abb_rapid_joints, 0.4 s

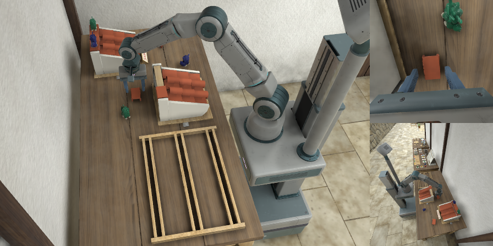R joints 37 39 14 86 -10 57 72, 571 -264 50, 0 0 -100, 100 -2 0, 60. Torso joints 410. Base. Camera 545 830 1169, -11 -61 -79, -99 17 1
MoveAbsJ [36.9,38.6,14.4,86.0,-10.4,56.6,71.6], vmax, fine, tool0;
g_MoveTo 60.2;
Set_torso [409.7];
Set_base [0.0,0.0,0.0];

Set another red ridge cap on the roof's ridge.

MoveAbsJ [37.7,40.3,15.3,86.8,-11.9,54.3,72.5], vmax, fine, tool0;
